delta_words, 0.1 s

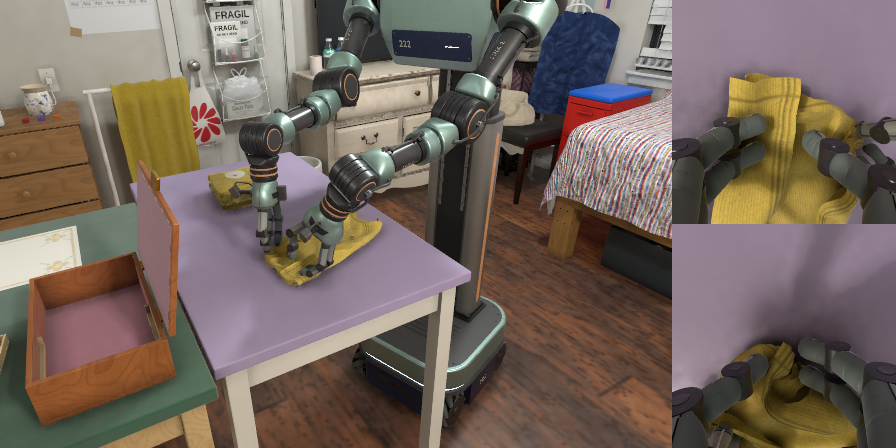R -166 529 940, 0 99 -12, 16 12 98, 23, tips 0 -21 146, 12 19 147, -12 19 146. L -91 531 859, -48 86 18, -70 -50 51, 27, tips 0 23 146, 12 -21 147, -12 -21 146. Base. Camera 563, -1 46 89, 100 3 0

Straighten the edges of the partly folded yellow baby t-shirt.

R right 1 down 6 tipaway 0t500500499i500500500m500500500 L down 1 close 1t500500500i500500500m500500501 B500500500
